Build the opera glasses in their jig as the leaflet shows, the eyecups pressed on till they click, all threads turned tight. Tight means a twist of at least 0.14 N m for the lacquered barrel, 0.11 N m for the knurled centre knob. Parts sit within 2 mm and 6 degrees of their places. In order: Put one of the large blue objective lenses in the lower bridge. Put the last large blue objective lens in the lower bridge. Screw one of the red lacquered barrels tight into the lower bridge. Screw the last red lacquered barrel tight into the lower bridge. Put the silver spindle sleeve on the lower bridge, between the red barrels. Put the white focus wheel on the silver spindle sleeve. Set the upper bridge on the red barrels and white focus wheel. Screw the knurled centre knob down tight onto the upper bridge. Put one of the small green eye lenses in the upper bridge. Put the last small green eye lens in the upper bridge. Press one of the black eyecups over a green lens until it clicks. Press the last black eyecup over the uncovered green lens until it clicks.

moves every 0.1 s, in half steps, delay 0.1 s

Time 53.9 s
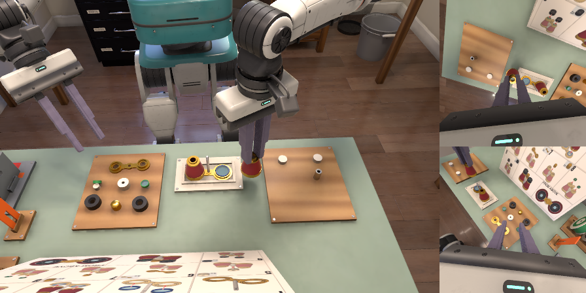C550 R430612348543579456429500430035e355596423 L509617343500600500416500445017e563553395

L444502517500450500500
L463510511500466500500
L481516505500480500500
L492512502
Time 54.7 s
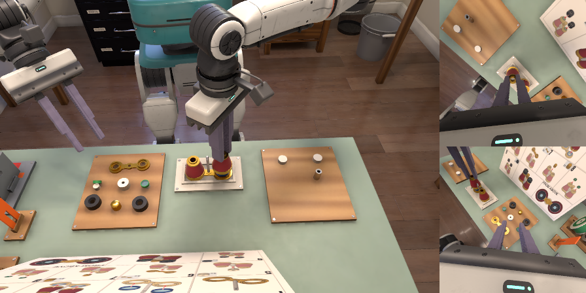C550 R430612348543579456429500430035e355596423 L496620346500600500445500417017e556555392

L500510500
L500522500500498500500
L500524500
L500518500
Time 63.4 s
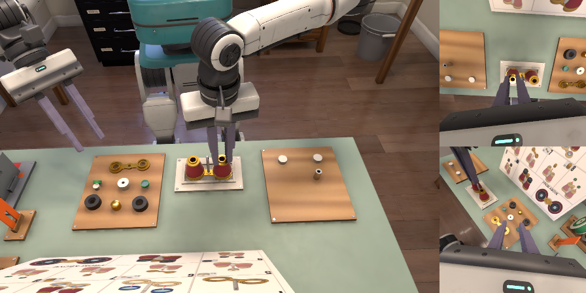C550 R430612348543579456429500430035e355596423 L496625347500600500401500487017e556556392

L500500500500604500500
L500500500500604500500
L500500500500604500500
L500500500500604500500
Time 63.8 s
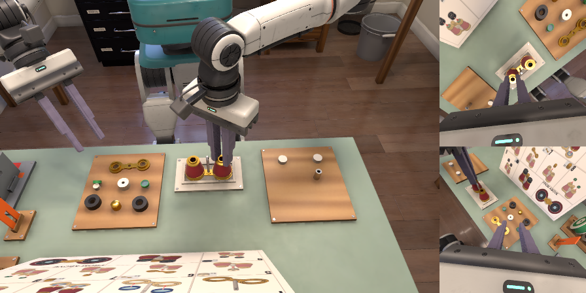C550 R430612348543579456429500430035e355596423 L496625347500600500416500554017e556555392

L500500500500604500500
L500500500500606498500
L500500500500606498500
L500500500500604500500
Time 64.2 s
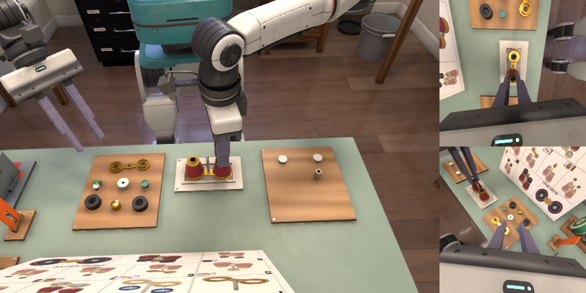C550 R430612348543579456429500430035e355596423 L496625347500600500490500600017e556554392

L500500500500604500500
L500500500500604500500
L500500500500604500500
L500500500500604500500
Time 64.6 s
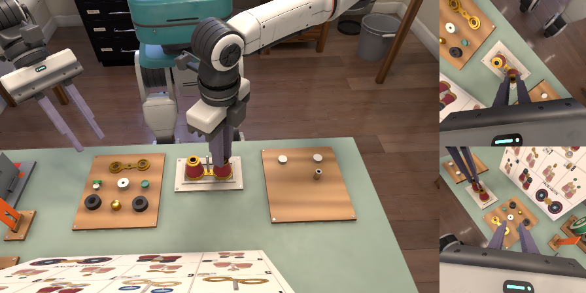C550 R430612348543579456429500430035e355596423 L496625347500600500564500577017e556554392

L500500500500606500500
L500500500500606500500
L500500500500604500500
L500500500500604500500
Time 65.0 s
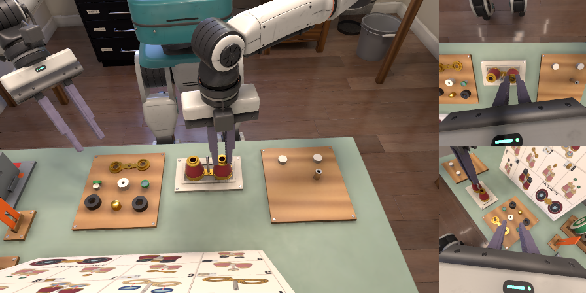C550 R430612348543579456429500430035e355596423 L496625347500600500600500507017e556553392

L500500500500604500500
L500500500500580500500
L500500500500538500500
L500500500500510500500
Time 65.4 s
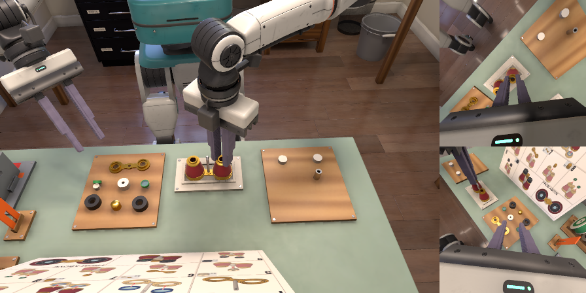C550 R430612348543579456429500430035e355596423 L496625347500600500580500439017e556553392

hold
hold
L500500500500500500510
L500500500500500500508
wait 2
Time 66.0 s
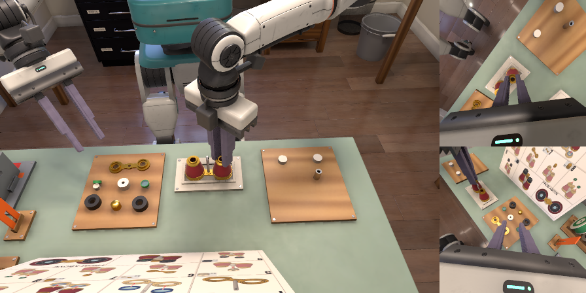C550 R430612348543579456429500430035e355596423 L496625347500600500577500436017e556553392

hold
hold
L500500500500476500500
L500498500500436500500
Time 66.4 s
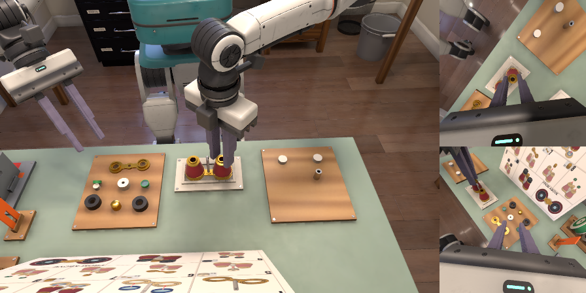C550 R430612348543579456429500430035e355596423 L496625347500600500578500438025e556553392

L500498500500408500500
L500500500500398500500
L500500500500398500500
L500500500500398500500
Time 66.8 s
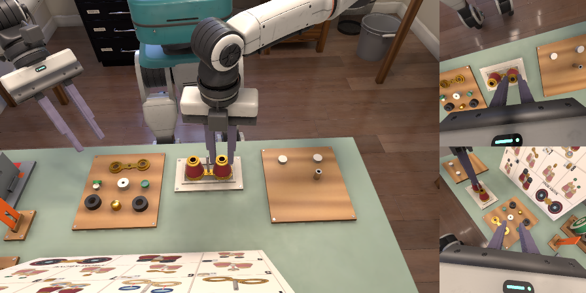C550 R430612348543579456429500430035e355596423 L496625347500600500600500502025e556553392

L500500500500398500500
L500500500500398500500e500496500
L500500500500396500500
L500500500500396500500
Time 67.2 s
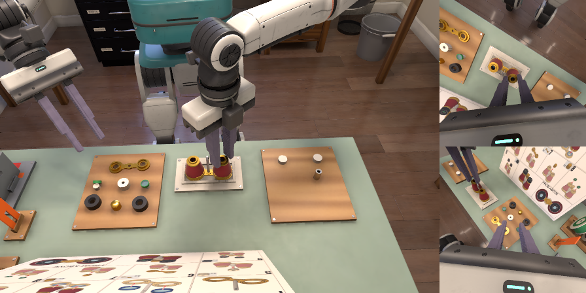C550 R430612348543579456429500430035e355596423 L496625347500600500570500572025e556553392

L500500500500398500500
L500500500498398500500
L500500500498398500500
L500500500500398500500
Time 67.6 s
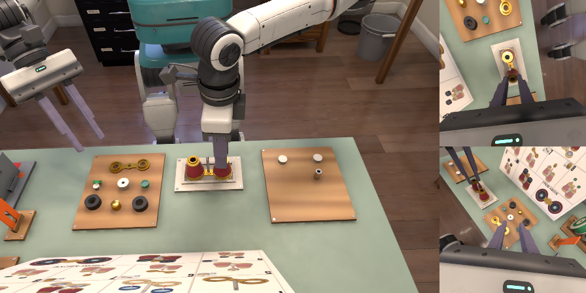C550 R430612348543579456429500430035e355596424 L496625347500600499498501600025e556554392

L500500500500398500500
L500500500500398500500
L500500500500398500500
L500500500500398500500
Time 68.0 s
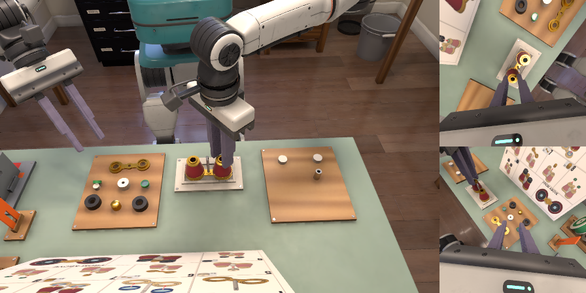C550 R430612348543579456429500430035e355596424 L496625347500600500428500570025e556555392

L500500500498398500500
L500500500498398500500
L500500500500396500500
L500500500500396502500
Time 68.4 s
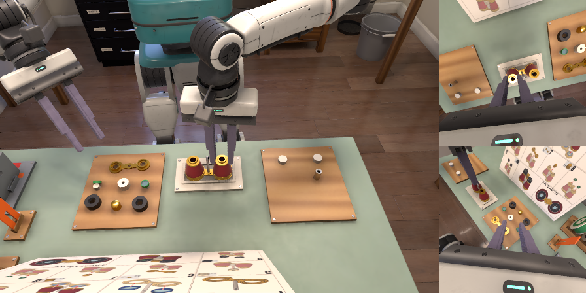C550 R430612348543579456429500430035e355596424 L496625347500600499400500499025e556556392

L500500500500398500500
L502500500500398500500e500500500
L500500500500398500500
L500502500500398500500
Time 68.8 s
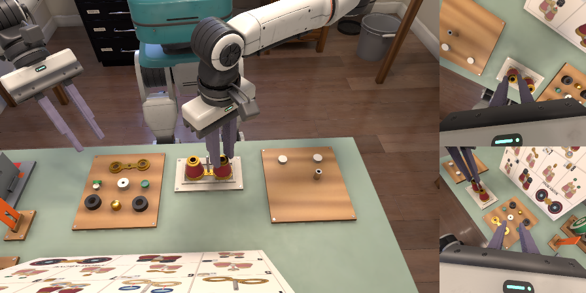C550 R430612348543579456429500430035e355596424 L496625347500600500423500436025e556557392

L500502500500416500500
L500500500500446500500
L500500500500472500500
hold
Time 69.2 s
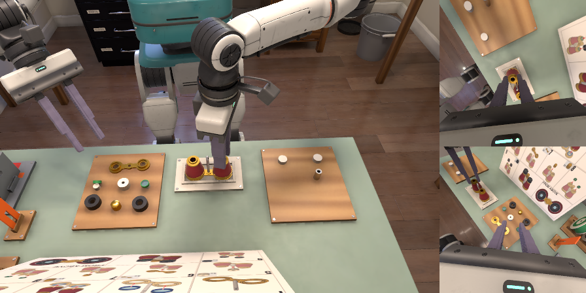C550 R430612348543579456429500430035e355596424 L496625347500600500477500403025e556558393

hold
L500500500500500500474
hold
hold
hold
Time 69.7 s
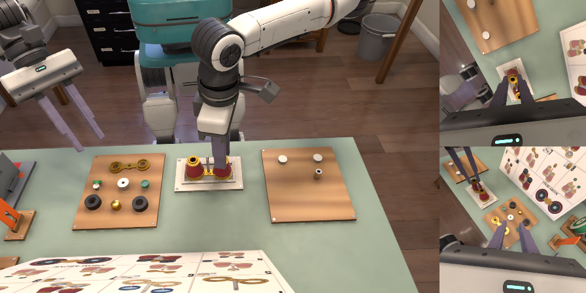C550 R430612348543579456429500430035e355596424 L496625347500600500479500402025e556558393

hold
hold
L500500500500508500500
L500500500500546500500
L500500500500584500500
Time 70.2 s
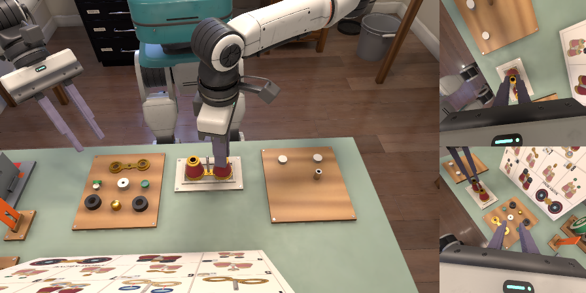C550 R430612348543579456429500430035e355596424 L496625347500600500478500402017e556558393

L500500500500600500500
L500500500500604500500
L500500500500604500500
L500500500500604500500
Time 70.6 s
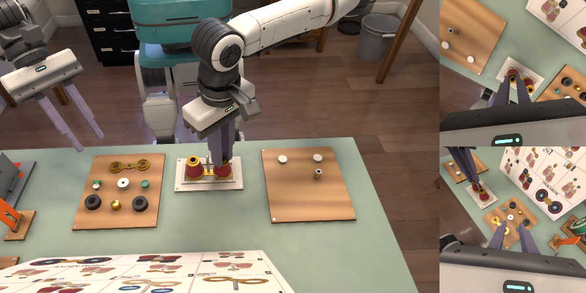C550 R430612348543579456429500430035e355596424 L496625347500600500419500441017e556557392

L500500500500606500500
L500500500500606500500
L500500500500604500500
L500500500500604500500
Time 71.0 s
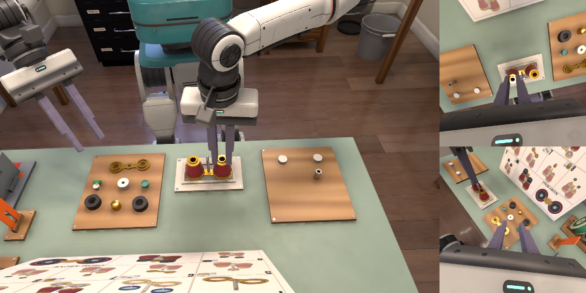C550 R430612348543579456429500430035e355596424 L496625347500600500402500518017e556556392

L500500500500604500500
L500500500500604500500
L500500500500604498500
L500500500500604498500
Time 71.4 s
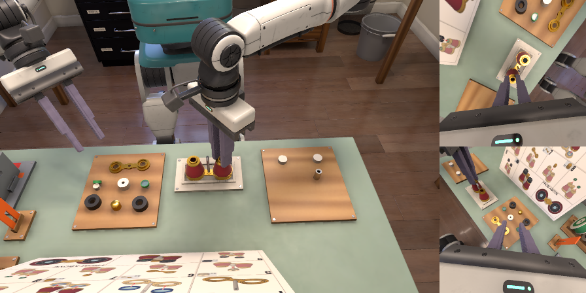C550 R430612348543579456429500430035e355596424 L496625347500600500443500582017e556555392

L500500500500606500500
L500502500500606500500
L500500500500604500500
L500500500500604500500
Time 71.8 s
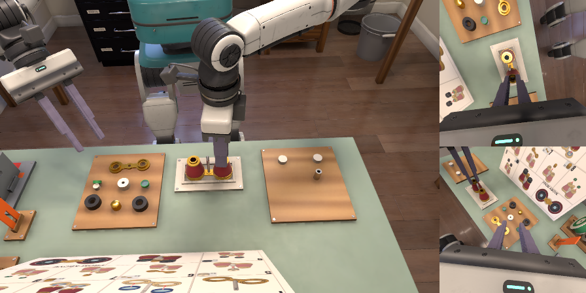C550 R430612348543579456429500430035e355596424 L496625347500600500520500598017e556554392

L500500500500604500500
L500500500500604500500
L500500498500606500500
L500500500500606500500
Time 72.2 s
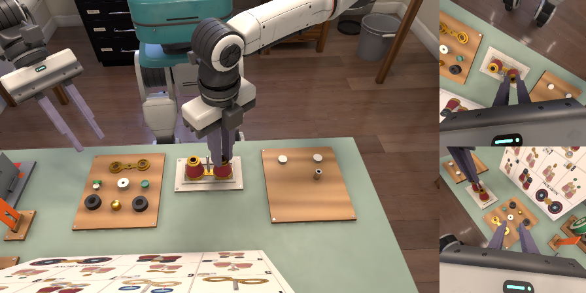C550 R430612348543579456429500430035e355596424 L496625347500600500584500554017e556553392

L500500498500604500500
L500500500500604500500
L500502498498604500500
L500502500498598500500
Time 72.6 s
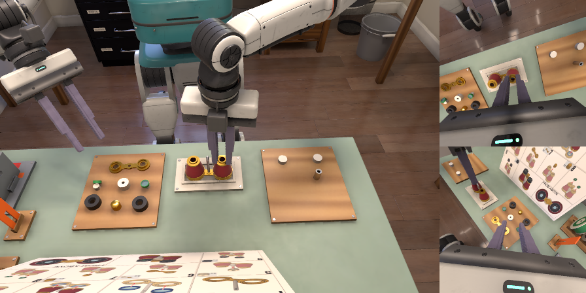C550 R430612348543579456429500430035e355596424 L496625347500600500597500478017e556553392

L500500498500560500500
L500500500500520498500
hold
hold
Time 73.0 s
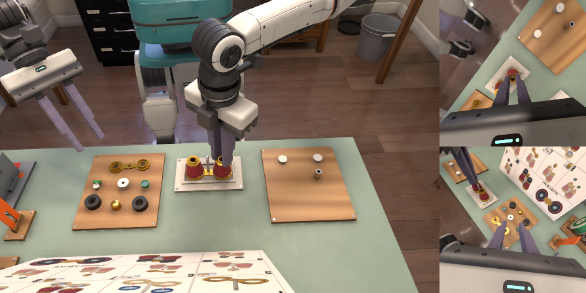C550 R430612348543579456429500430035e355596424 L496625347500600500577500436017e556552392

L500502498500500500510
L500502498500500500508
hold
L500500500
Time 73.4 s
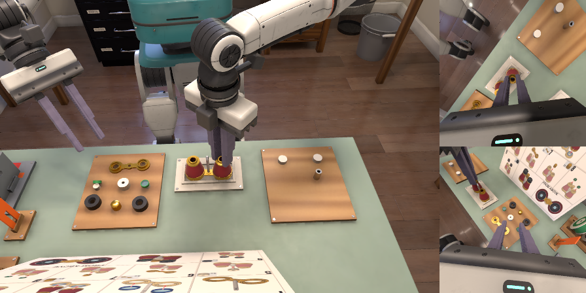C550 R430612348543579456429500430035e355596424 L496625347500600500577500436025e556553392

L500500500500494500500
L502500500500458500500
L500498500500418500500
L500498502500400500500
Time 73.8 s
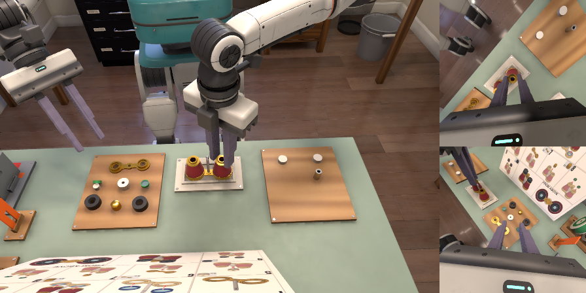C550 R430612348543579456429500430035e355596424 L496625347500600500585500447025e556553392

L500500500500398500500
L500500500500398500500
L500500500500398502500
L500500500500398500500
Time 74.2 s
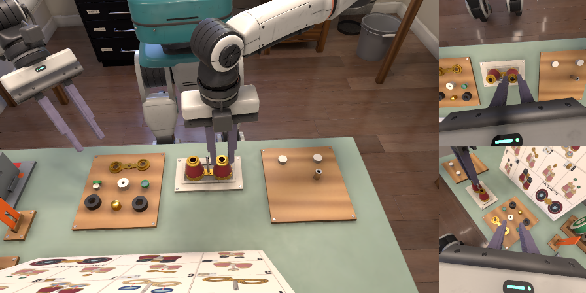C550 R430612348543579456429500430035e355596424 L496625347500600500599500511025e556553392

L500500500500396500500
L498500500500398500500
L500500500500398500500e502498501
L500500500500398500500
